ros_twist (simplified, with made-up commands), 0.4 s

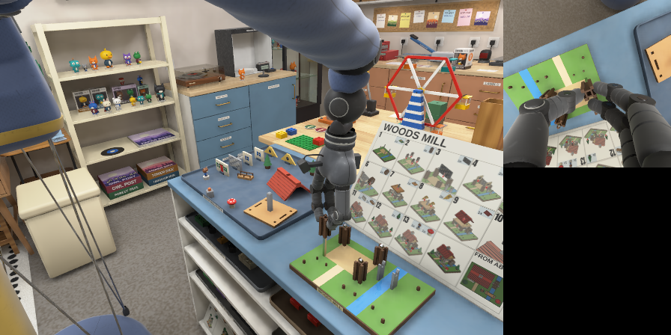R 487 -730 126, -2 7 -100, 58 81 5, 8, tips 0 -16 176, 15 18 178, -15 12 176. Camera -47 -1036 544, 63 64 -43, 69 -72 -7

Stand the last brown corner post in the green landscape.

twist: {linear: {x: -0.002, y: 0.000, z: -0.026}, angular: {x: 0.00, y: 0.00, z: 0.00}}
gripper: {position: 0.000}
thumb: {thumb_x: 0.000, thumb_y: 0.000, thumb_z: 0.000}
index: {index_x: 0.000, index_y: 0.000, index_z: 0.000}
middle: {middle_x: 0.000, middle_y: 0.000, middle_z: 0.000}
